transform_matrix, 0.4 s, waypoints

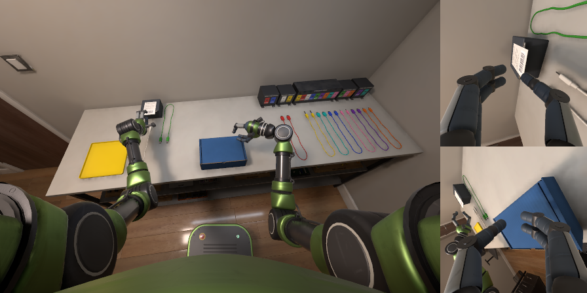R 587 -89 960, 31 57 -76, -36 -67 -64, 24, tips 0 -21 145, 12 20 147, -12 20 147. L 753 448 918, 96 12 -26, -26 -3 -96, 24, tips 0 21 146, 12 -20 147, -12 -20 147. Base. Head 0 58. Camera 103 1 1619, 53 0 -85, 0 -100 0
right matrix: 0.880 -0.363 0.306 0.587 -0.475 -0.673 0.567 -0.089 0.000 -0.645 -0.765 0.960; gripper: 0.024; thumb: 0.000 -0.021 0.145; index: 0.012 0.020 0.147; middle: -0.012 0.020 0.147
left matrix: 0.120 -0.262 0.958 0.753 -0.993 -0.030 0.117 0.448 -0.002 -0.965 -0.263 0.918; gripper: 0.024; thumb: 0.000 0.021 0.146; index: 0.012 -0.020 0.147; middle: -0.012 -0.020 0.147
base: 0.000 0.000 0.000
head: 0.000 1.012

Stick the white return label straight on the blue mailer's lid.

right matrix: 0.880 -0.363 0.307 0.587 -0.475 -0.673 0.568 -0.089 0.000 -0.645 -0.764 0.960; gripper: 0.025; thumb: 0.000 -0.022 0.145
left matrix: 0.120 -0.263 0.957 0.795 -0.993 -0.030 0.116 0.454 -0.001 -0.964 -0.265 0.881; thumb: 0.000 0.022 0.145; middle: -0.012 -0.021 0.146
head: 0.003 1.011
